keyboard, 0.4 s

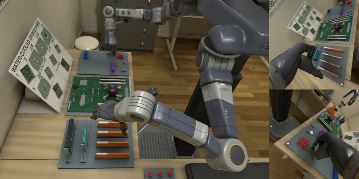R -49 797 1081, 0 100 0, 23 0 -97, 4, tips 15 34 124, 16 60 125, 6 44 66, -10 41 58, -22 41 53. L -14 633 437, 0 100 0, 75 0 -66, 96, tips 15 12 123, 21 -106 124, 4 -106 125, -13 -107 122, -28 -104 102. Base. Camera 825, 8 72 69, 99 -10 0

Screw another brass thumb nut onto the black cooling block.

R> d1 r47 s4 x4 middle 0 1 -3 ring -1 2 -2 little 0 1 -2
